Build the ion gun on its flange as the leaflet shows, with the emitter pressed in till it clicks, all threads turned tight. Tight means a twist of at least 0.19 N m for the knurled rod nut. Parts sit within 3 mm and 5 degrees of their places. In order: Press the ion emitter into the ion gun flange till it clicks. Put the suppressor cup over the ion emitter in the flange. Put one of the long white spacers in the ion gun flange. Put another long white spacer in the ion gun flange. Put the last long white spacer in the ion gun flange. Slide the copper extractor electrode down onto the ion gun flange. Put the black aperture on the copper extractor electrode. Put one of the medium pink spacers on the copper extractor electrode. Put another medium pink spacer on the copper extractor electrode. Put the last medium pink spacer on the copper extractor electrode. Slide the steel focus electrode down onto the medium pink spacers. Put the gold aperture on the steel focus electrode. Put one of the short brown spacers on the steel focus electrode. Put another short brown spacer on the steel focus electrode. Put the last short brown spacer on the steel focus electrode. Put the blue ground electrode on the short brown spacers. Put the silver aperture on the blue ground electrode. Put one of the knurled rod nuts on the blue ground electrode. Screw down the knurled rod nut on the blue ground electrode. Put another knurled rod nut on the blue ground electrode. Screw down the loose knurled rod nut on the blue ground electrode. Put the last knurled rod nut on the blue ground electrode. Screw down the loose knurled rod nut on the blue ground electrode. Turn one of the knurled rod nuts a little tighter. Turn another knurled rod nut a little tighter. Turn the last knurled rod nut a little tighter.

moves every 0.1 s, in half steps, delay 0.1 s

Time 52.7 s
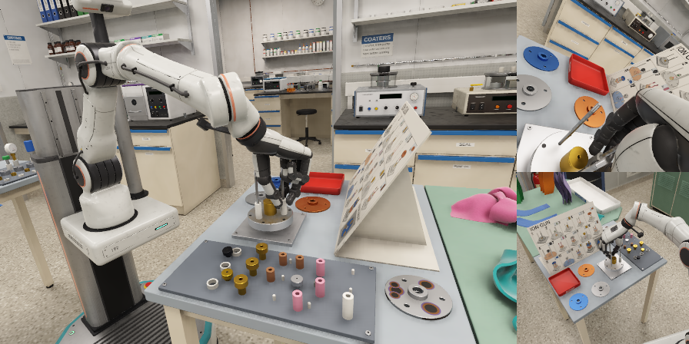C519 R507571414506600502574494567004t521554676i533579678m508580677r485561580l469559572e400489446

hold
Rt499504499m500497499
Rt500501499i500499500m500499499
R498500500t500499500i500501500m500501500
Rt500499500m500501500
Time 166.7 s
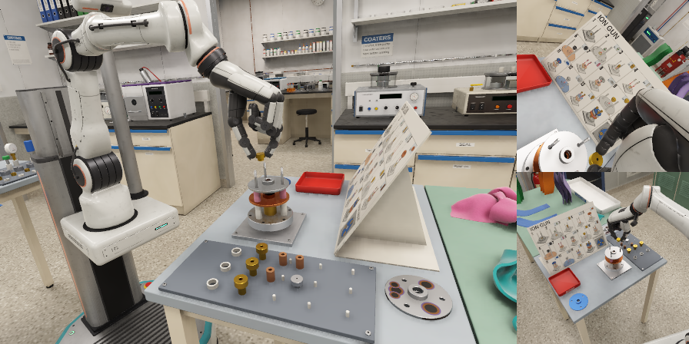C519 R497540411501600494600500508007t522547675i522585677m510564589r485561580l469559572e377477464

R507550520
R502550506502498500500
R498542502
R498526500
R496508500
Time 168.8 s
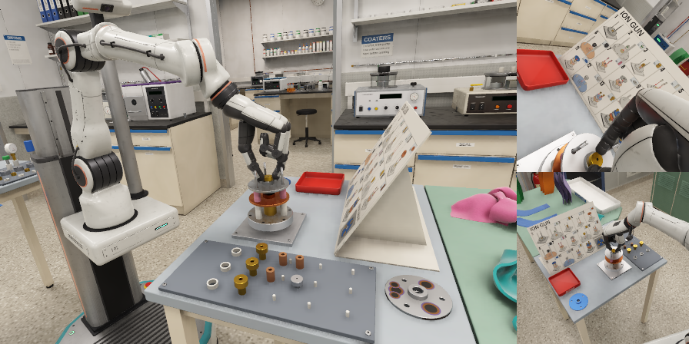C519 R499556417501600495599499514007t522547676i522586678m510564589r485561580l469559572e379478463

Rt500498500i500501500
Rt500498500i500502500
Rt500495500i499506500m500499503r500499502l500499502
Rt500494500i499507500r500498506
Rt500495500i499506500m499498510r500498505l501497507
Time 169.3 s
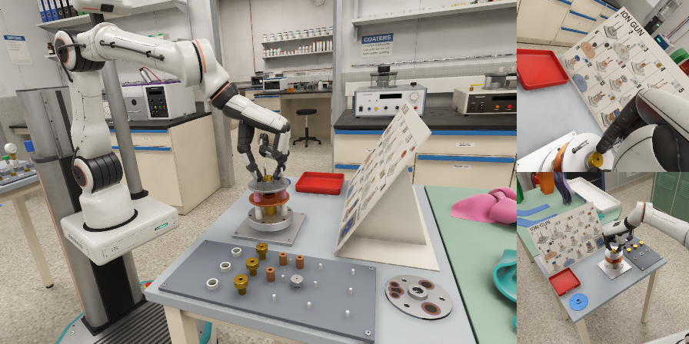C519 R499556417501600495599499514012t521543676i522589677m510564589r485560580l469559573e379478463

Rt500497501m499499506r500498509l501499504
Rt500498501m499499510l502497505
Ri500500501m500500507r500499506l501498504
Rm500500507l501498504
Rr500500502
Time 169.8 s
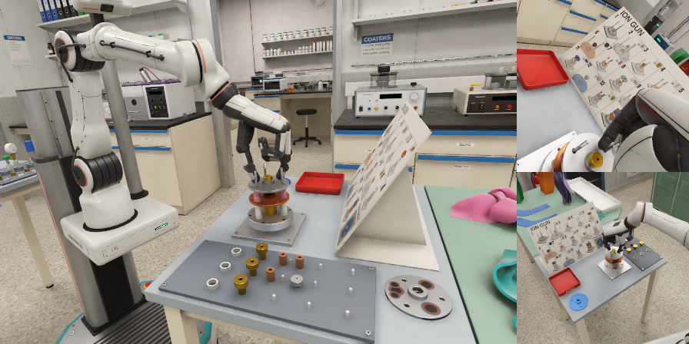C519 R499556417501600495599499514021t521537677i521596678m509561602r486557591l470555581e379478463

Rl500501502
R498496500
R498486500l500501502
R498472500
R498456500
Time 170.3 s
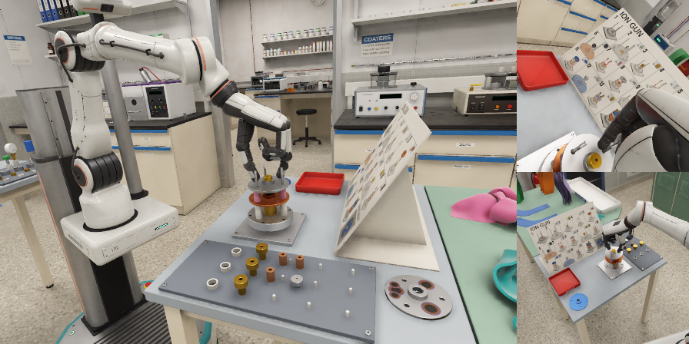C519 R499554417501600495599499514021t521537677i521596679m509561605r486557593l469555584e379478464

R498450500
R498458498
R498474500
R498488500
hold
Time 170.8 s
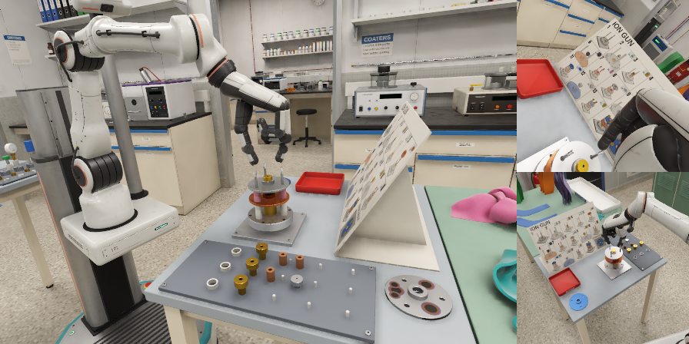C519 R499545417501600495599499514021t521537677i521596679m509561605r486557593l469555585e378477464

hold
hold
Rt500497501i500504501m500500503
Rt500484502i500518502m499501519
Rt500467502i503532502m497524552
Rt501462499i507537499m496566565
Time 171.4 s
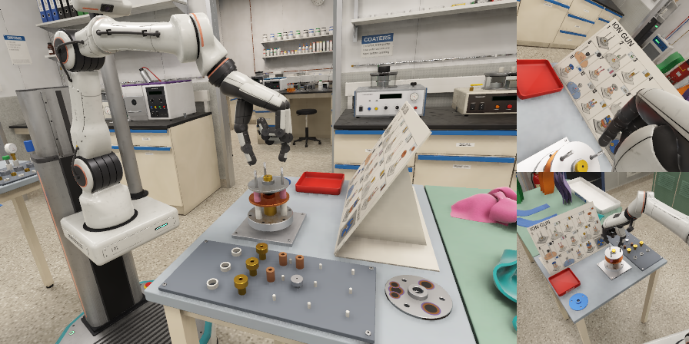C519 R499545417501600495599499514037t521527679i522609681m508561619r486557593l469555585e378478464

Rt501465496i510532496m498574547
Rt500479496i509519496m503554517
Ri505509498m504528502
Rm503514500
Rt500499500
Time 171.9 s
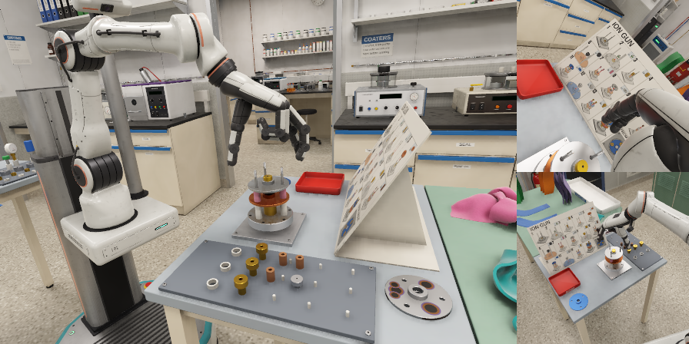C519 R499545417501600495599499514136t521485675i533649677m509645678r486557593l469555585e378478464

hold
hold
R500484496500498500500t500509502i500494501m500496500
R501468490500496500500t500511501i500488501m500491500
R504464474500494500500t500511501i500487501m500488500
R509470455502490500500t500511500i500489500m500488500
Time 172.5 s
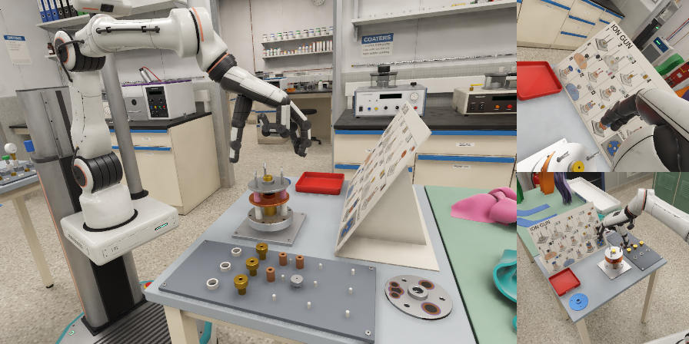C519 R500541416501600495599499515129t521492677i533641678m509644678r486557593l469555585e379478463

R512496445504488498500t500511500i500489500m500488500
R512520443504488498500t500511500i500490500m500488500
R512538447502488500500t500511500i500489500m500488500
R510544449502488500500t500511500i500489500m500488500
R511548451502490498500t500510500i500489500m500488500
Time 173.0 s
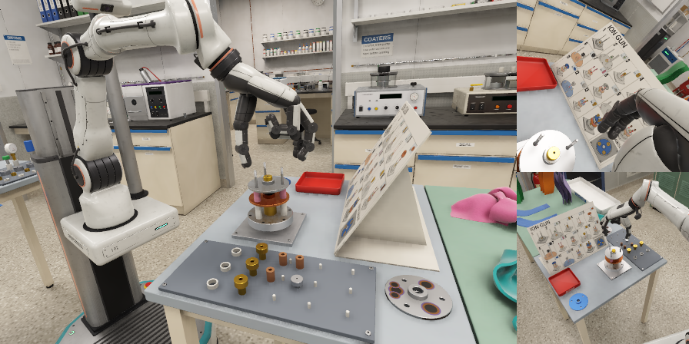C519 R503542402503600497597498526093t521509677i533623678m509624678r486557593l469555585e389482453

R509546451502490498500t500509500i500489500m500488500
R511546453502490498500t500509500i500488500m500488500
R511546453502490498500t500509500i500488500m500488500
R511546453502490498500t500509500i500487500m500488500
R511546451502490498500t500510500i500487500m500488500
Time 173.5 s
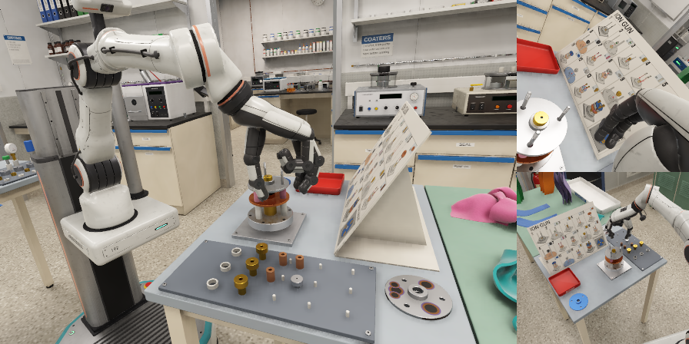C519 R507555389504600500593496536058t521525677i533604678m509604678r486557593l469555585e399489441

R511546453502490498500t500511500i500487500m500487500
R511546453502490500500t500511500i500493500m500489500
R511550455502490500500t500512500i500494500m500494500
R507550461502490498500t500501499i500497499m500499499l501500500
R502544476t500504499i500495499m500496499r500500499l501500498
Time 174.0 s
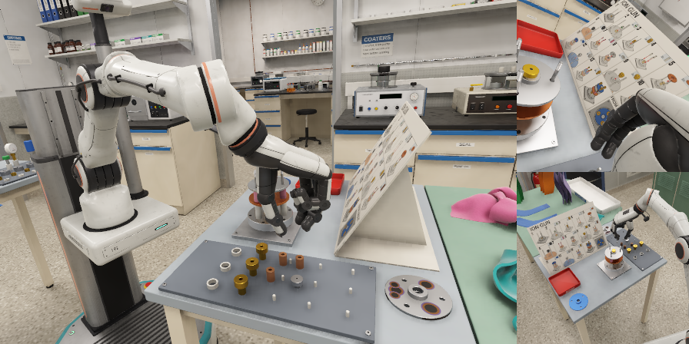C519 R511569376504600503589495545025t521541677i533588679m509587678r486557593l469555585e408502428

R501534492t500504500i500499500m500499500r500500501l501500500
R500518500t500503500i500499500r500501500
R498504500498500500500t500507498i500498499m500498499r500501497l500501498
Rt499500500i500501500m500501500r500500501l500501500
R498496502t500501500m500501500r500500501l500500501
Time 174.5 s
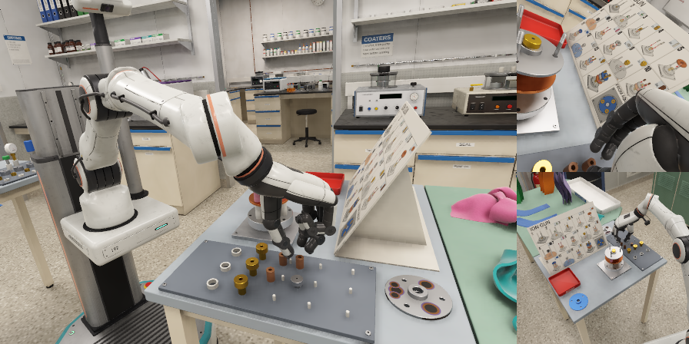C519 R511577373505600503588494548016t522547676i533583678m509585678r486558593l470556584e410507424

R498500502t500499501
R498512502
R498524500
R498528500
R498524500
